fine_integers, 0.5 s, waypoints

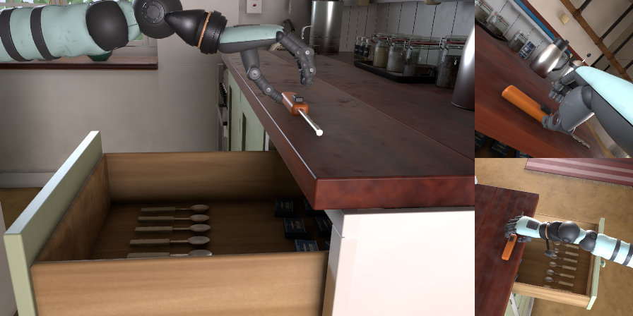R 567 -51 265, 55 -10 -83, 83 -1 56, 36, tips 15 21 124, 23 72 125, 5 72 125, -13 72 122, -33 73 109. Camera 411 -706 377, 10 94 -34, 99 -10 2
56699,-5136,26486,18920,18107,4741,3573,1542,2094,12434,2269,7155,12523,500,7179,12544,-1304,7247,12198,-3348,7287,10938

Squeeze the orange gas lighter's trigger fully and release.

56658,-5158,26192,18885,17756,4748,3037,1542,2494,12434,2269,6855,12523,500,6779,12544,-1304,6847,12198,-3248,6988,10938
